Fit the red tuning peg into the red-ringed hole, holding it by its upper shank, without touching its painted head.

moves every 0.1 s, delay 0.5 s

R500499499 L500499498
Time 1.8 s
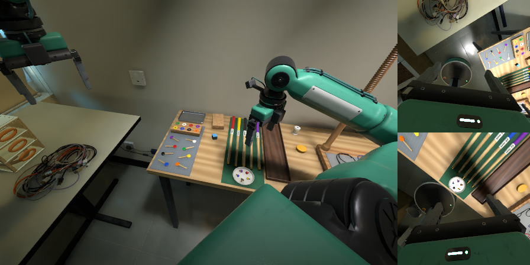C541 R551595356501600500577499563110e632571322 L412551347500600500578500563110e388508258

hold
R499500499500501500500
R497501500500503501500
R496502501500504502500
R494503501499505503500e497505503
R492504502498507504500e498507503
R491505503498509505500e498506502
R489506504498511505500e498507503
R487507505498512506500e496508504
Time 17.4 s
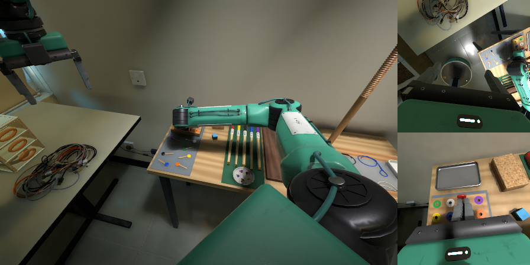C541 R488636424512571570599499484006e572581367 L413552347501600500578500563110e388508258

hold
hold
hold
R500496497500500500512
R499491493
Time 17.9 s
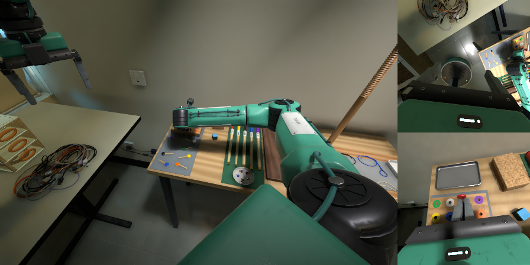C541 R488636424512570570599500483006e571582367 L413552347500600500578500563110e388508258

R498483487500500500511
R497474481e501491502
R496466479500500500508e500487503
R495460479e499488503
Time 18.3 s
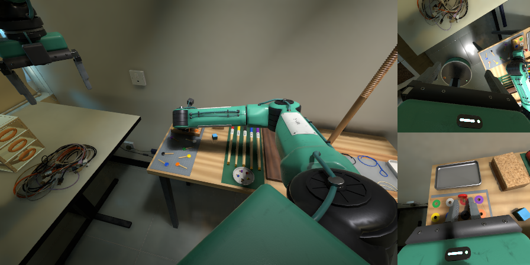C541 R488636424512570570599499484034e571582367 L413552347501600500578500563110e388508258

R496459483e498488503
R497463487e497489503
R498474492
R499489496
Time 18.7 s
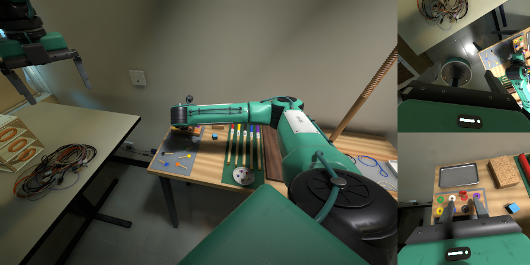C541 R487628418512570570599500484055e572579367 L413551347501600500578500563110e388508258

hold
R500499499
hold
hold
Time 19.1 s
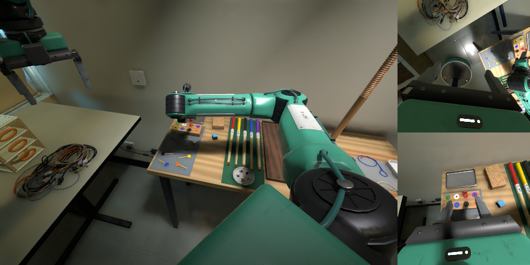C541 R486612411512570570599500484056e573574368 L413552347501600500578500563110e388508258

hold
hold
hold
hold
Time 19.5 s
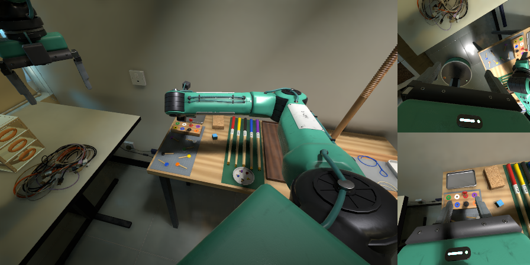C541 R486611411512571570599499484056e572573368 L413552347501600500578500563110e388508258

hold
hold
hold
hold
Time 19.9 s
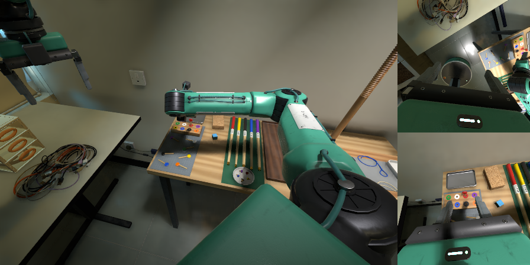C541 R486611411512571570599499484056e572573368 L413552347500600500578500563110e388508258

hold
hold
hold
hold
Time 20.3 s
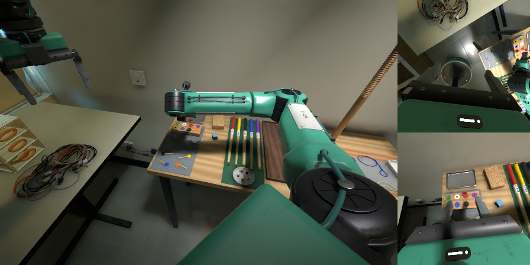C541 R486611411512571570599499484056e572573368 L413552347501600500578500563110e388508258

hold
hold
hold
hold
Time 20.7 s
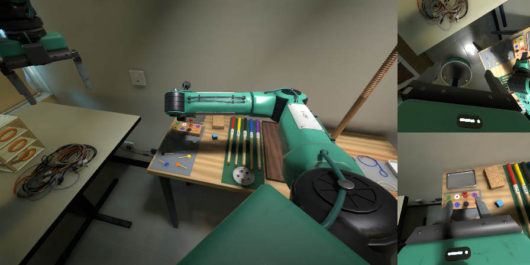C541 R486611411512571570599499484056e572573368 L413552347501600500578500563110e388508258

hold
hold
hold
hold
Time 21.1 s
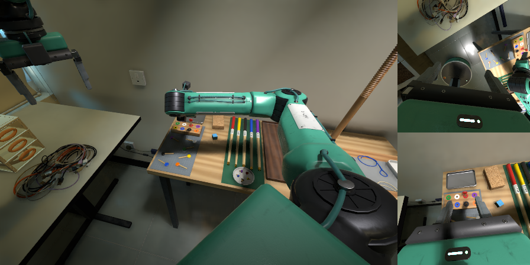C541 R486611411512571570599499484056e572573368 L413552347501600500578500563110e388508258

done
